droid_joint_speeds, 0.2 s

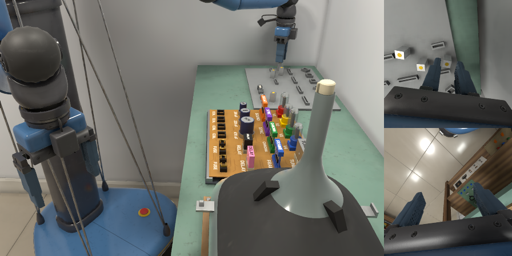R joints 17 -9 121 0 -113 -9, 357 -301 862, 0 0 -100, 14 99 0, 94. L joints 56 35 52 0 -87 -50, 389 673 808, 0 0 -100, -11 99 0, 29. Torso joints 698. Base. Camera 782 -547 1221, -48 72 -51, 84 55 -2

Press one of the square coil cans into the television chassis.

[0.00, 0.00, 0.00, 0.00, 0.00, 0.00, 0.00, -0.01, -0.01, 0.00, 0.00, 0.00, 0.01, 0.69, 0.000, 0.000, 0.000, 0.00]
